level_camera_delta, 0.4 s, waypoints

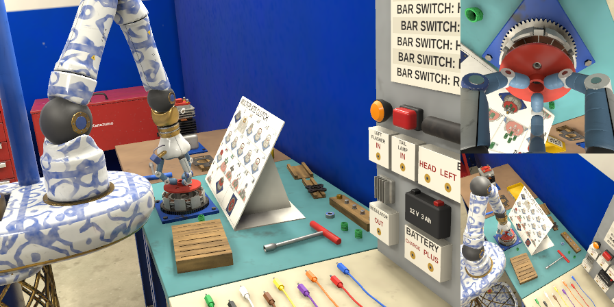R -179 476 1380, 10 99 10, -56 -3 83, 22, tips 0 -20 132, 16 9 132, -16 9 132. Base. Camera 1355, -2 28 96, 100 9 0

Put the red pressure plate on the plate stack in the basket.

R501501501500500500485t500508494i487492490m512493491 B500500500
